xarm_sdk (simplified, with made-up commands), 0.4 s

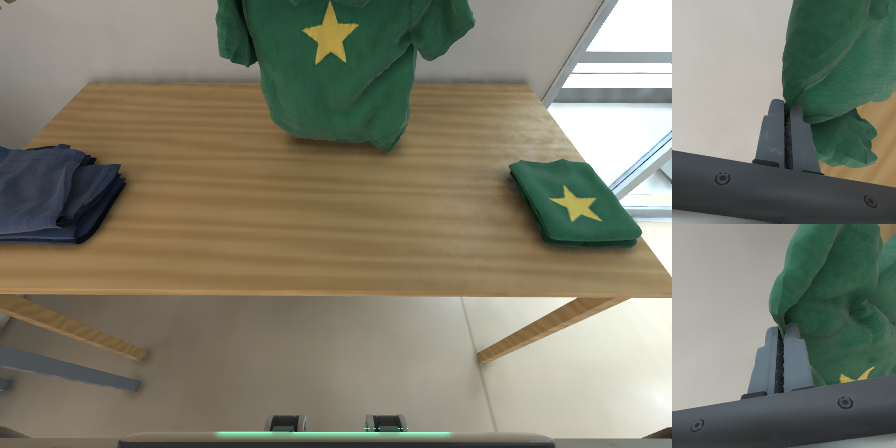R 696 -145 384, 81 -1 -59, -59 0 -81, 3. L 699 148 384, 81 -1 -59, -59 0 -81, 3. Base. Head 0 54. Camera 113 0 512, 59 0 -81, 0 -100 0
right.set_servo_cartesian([696.5, -145.2, 384.2, -125.9, -0.1, -90.5])
right.set_gripper_position(25)
left.set_servo_cartesian([698.9, 147.5, 384.1, -126.0, -0.1, -90.4])
left.set_gripper_position(21)
base.move(0.0, 0.0, 0.0)
head.move(0.0, 54.0)

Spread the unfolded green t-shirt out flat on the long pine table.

right.set_servo_cartesian([641.5, -144.2, 329.2, -129.4, 0.0, -90.5])
right.set_gripper_position(18)
left.set_servo_cartesian([643.4, 147.9, 330.3, -129.5, -0.2, -90.4])
left.set_gripper_position(34)
base.move(-0.1, 0.0, 0.0)
